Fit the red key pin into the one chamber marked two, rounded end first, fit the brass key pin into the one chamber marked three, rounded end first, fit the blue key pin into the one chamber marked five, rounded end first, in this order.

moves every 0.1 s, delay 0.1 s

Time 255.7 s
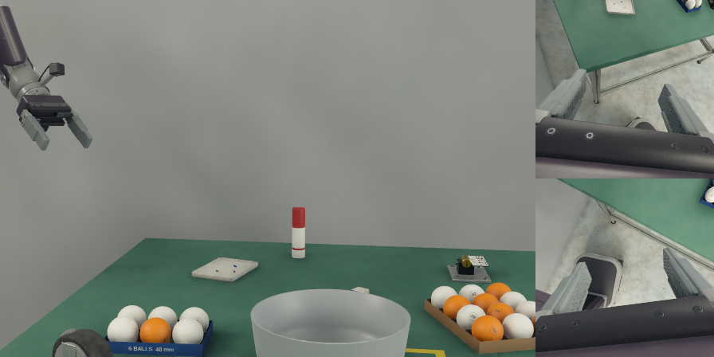C508 R386518520538589524551502414094e323426545 L394531619560561448438495422094e333433637

hold
B500499502
B501496508
B503493517
B504489525
R501500499 L501500499 B505485533
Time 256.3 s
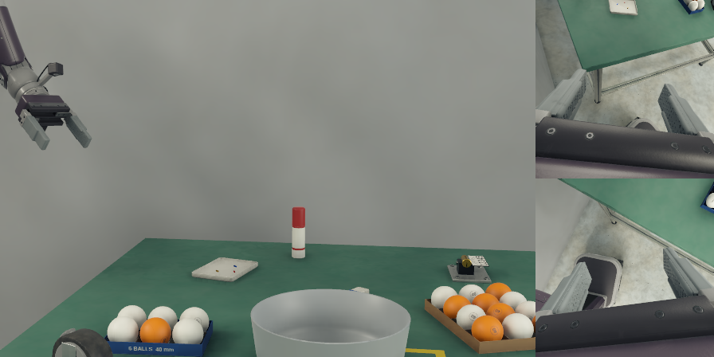C508 R390517521537589526555502416094e327426543 L393531620562561451441495419094e332433636

B506481541
B508478548
B509475555
B511473561
B512471567
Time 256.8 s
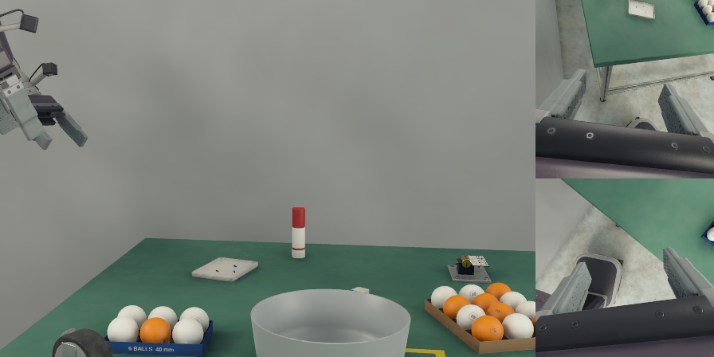C508 R406517526531589532569502428094e340426536 L391531624570561463457495410094e328433628

B512468572
B513466576
B514465580
B515464582
B515463584
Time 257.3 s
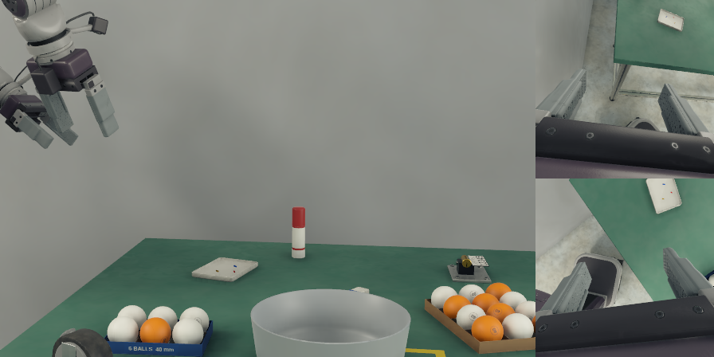C508 R429517540521589540587502450094e363426530 L387531630577561485484495401094e325433616

B515463584
B515463584
B515463583
B514464581
B514466579
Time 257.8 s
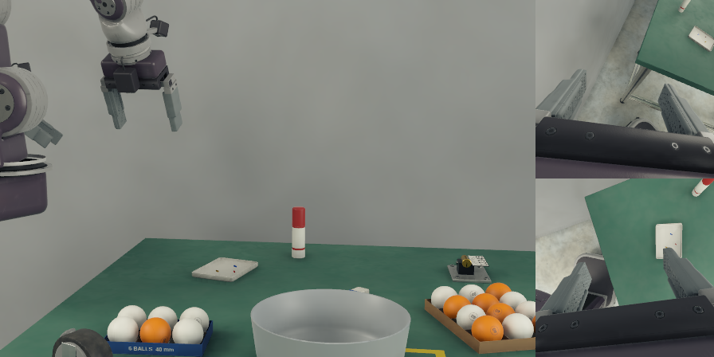C508 R449518562508589544598502479094e388426532 L381531634578561509515495401094e326433602

B513467575
B512469571
B511471565
B510473560
B509476554
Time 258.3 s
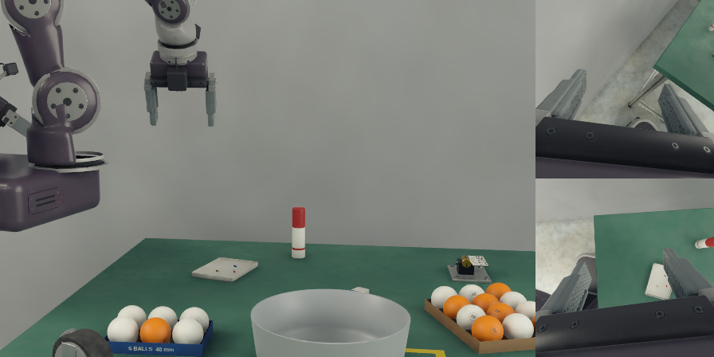C508 R459518583496589545600502505094e408426540 L375531636574561529540495408094e330433592

B508479547
B507482539
B505486531
B503490523
B502494515
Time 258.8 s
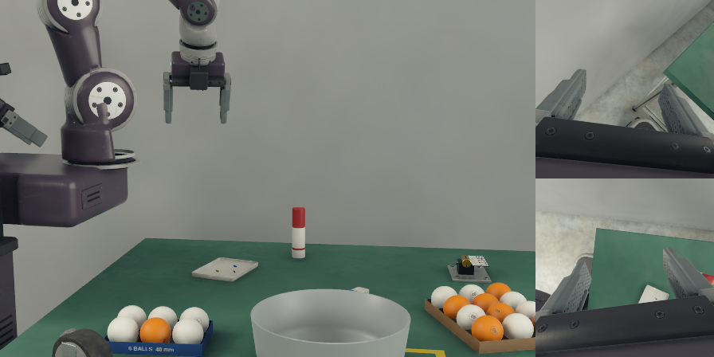C508 R462518596490589544598502518094e417426545 L371531637569562538552495415094e333433586

hold
hold
hold
R500498500 L500498500
R500492500e500492500 L500492500e500492500
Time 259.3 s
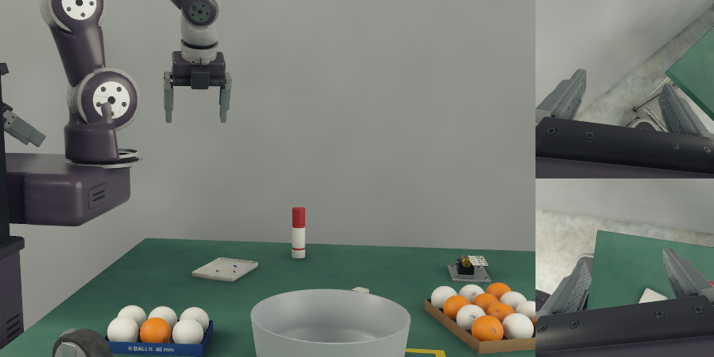C508 R462517597490589544598502519094e418426546 L371531637569561539553495415094e333433586

R500484500e500483500 L500484500e500484501
R500477500e499478500 L500477500e500478499
R500473499e497479499 L500473499e500476495
R500474499e497479499 L500474499e500476495
R499477500e500479500 L500477500e500478499
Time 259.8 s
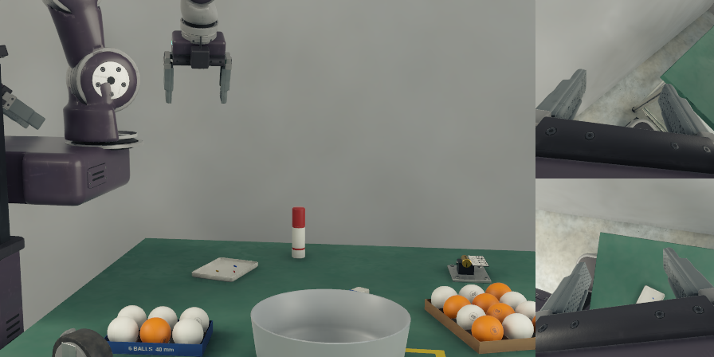C508 R462505597490589544598502519094e416416545 L371519637568561539553495415094e333422584

R499480500e501478500 L500479500e500479502
R500484500e504478502 L500483500e499481506
R500491500e504485502 Le499489507
L500498500
hold
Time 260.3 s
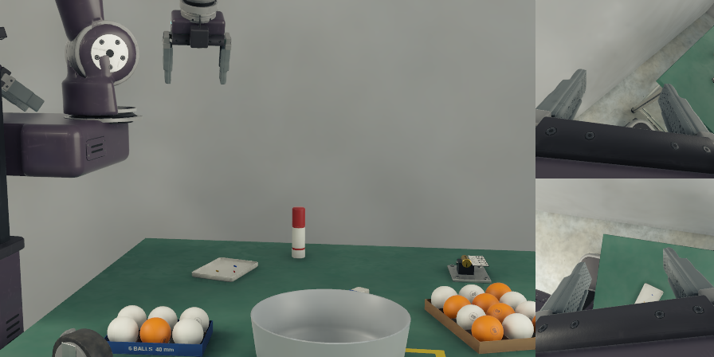C508 R461499597490589544598502519094e418407546 L371513637569561539553495415094e333415586

hold
hold
R502504497498491496500
R504509493496481492500
R506514489494471489500
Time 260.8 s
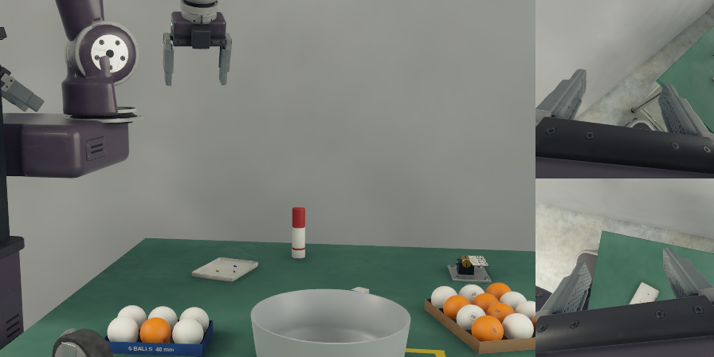C508 R462501596489591540595497533094e420407547 L371513637569561539553495415094e333415586

R507517487493463488500
R508518486493457488500
R509518485493455488500
R509518485493455489500
R509517486494455491460
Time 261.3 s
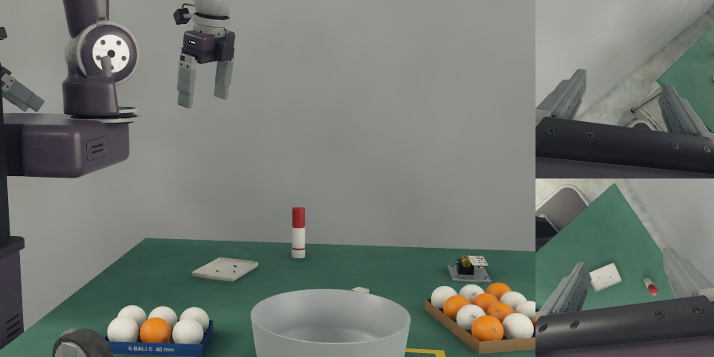C508 R467511588486597519542489590094e431407553 L371513637569561539553495415094e333415586

R510516486494454493460
R510516487494454495460
R509516488495454497460
R510516488495453498464
R510516488495453500500
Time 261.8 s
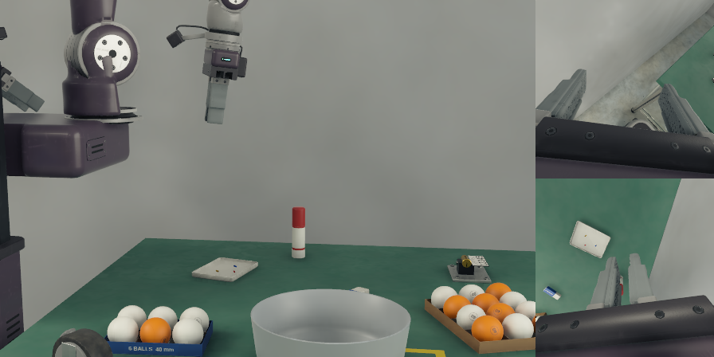C508 R472520581487599498458496591008e442409560 L371513637569561539553495415094e333415586

R509515490496454501500
R508515490496454503500
R509515490495453504500
R509515491495453506500
R508515491496454507500
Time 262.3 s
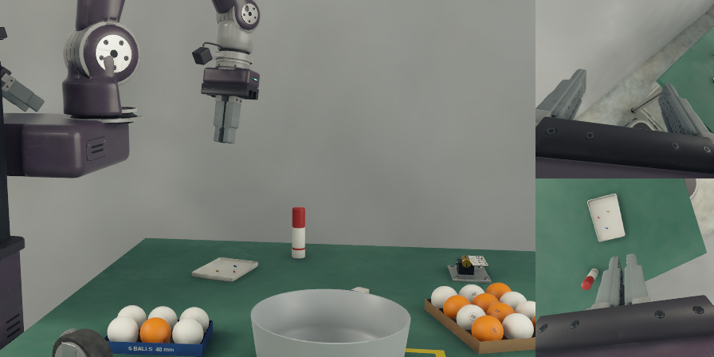C508 R477528576489597480404495526008e452414567 L371513637569561539553495415094e333415586

R507515491496455509500
R507515492495455510500
R507516492495455511500
R506516492495455513500
R505516492495455515500
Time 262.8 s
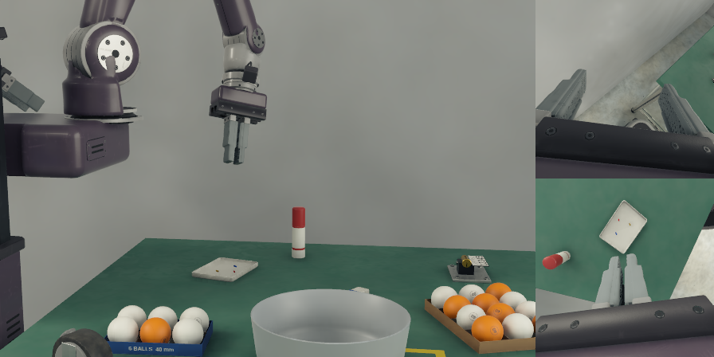C508 R481537572493593464419473448008e461421576 L371513637569561539553495415094e333415586

R505516492495456516500
R505516492494457516500
R504517491494457517500
R503517491493458519500
R503517491493459520500
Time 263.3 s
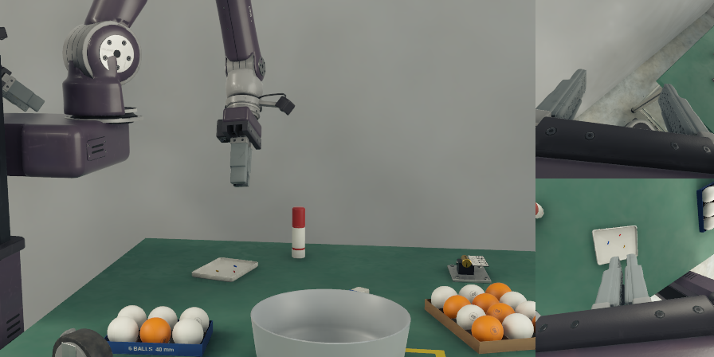C508 R484546568497587450493450414008e470430584 L371513637568561539553495415094e333415586

R502517491492459521500
R502518491492459522500
R501518490491460523500
R501518489490461524500
R500518488489462525500
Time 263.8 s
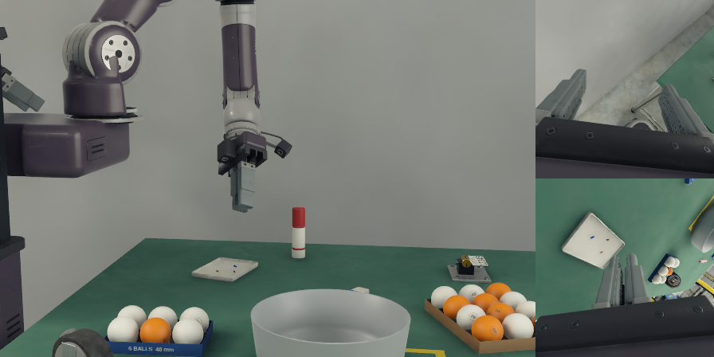C508 R485556563504577437571453447008e476443594 L371513637568561539553495415094e333415586

R499519487488464525500
R498519487488467524500
R497517488489471522500
R496515489490476519500
R496513489491481515500
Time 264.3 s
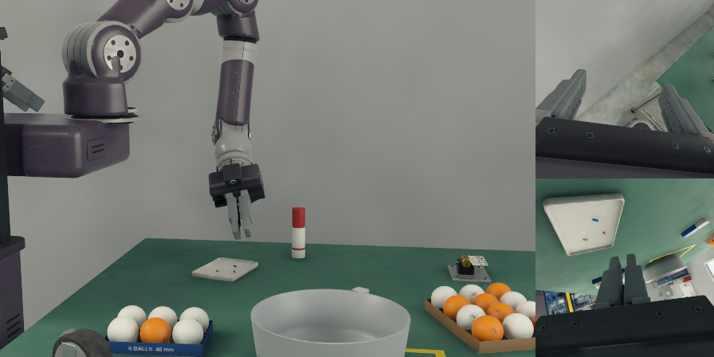C508 R485566556513566426599487505008e479459602 L371513637568562539553495415094e333415586

R495510490493487511500
R495506492495492507500
R497503495497496503500
hold
hold
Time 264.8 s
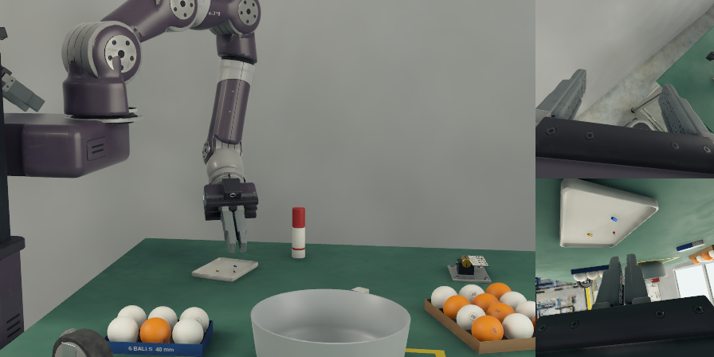C508 R483570553516561423598500520008e479466604 L371513637568561539553495415094e333415586

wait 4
R499499500
hold
hold
R499499499
R499500498
R497505496
R495511494500499500500
